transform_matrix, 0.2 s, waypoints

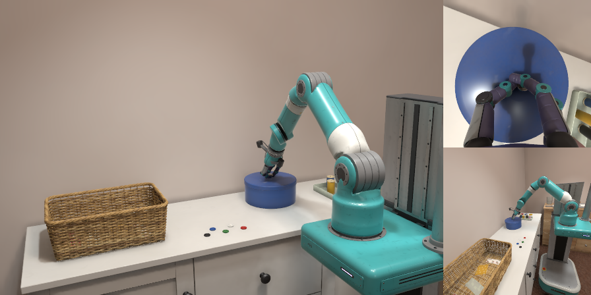R 37 -547 103, -4 -54 -84, -93 -29 23, 0, tips 0 -5 120, 10 -5 118, -10 21 123. Camera 770 859 593, -35 -91 -23, -93 37 -3
matrix: 0.370 -0.928 -0.042 0.037 -0.791 -0.291 -0.538 -0.547 0.487 0.232 -0.842 0.103; gripper: 0.000; thumb: 0.000 -0.005 0.120; index: 0.010 -0.005 0.118; middle: -0.010 0.021 0.123

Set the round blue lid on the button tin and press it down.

matrix: 0.368 -0.929 -0.038 0.034 -0.792 -0.292 -0.537 -0.548 0.488 0.228 -0.843 0.104; gripper: 0.002; thumb: 0.000 -0.013 0.121; index: 0.010 0.013 0.122; middle: -0.010 0.014 0.122
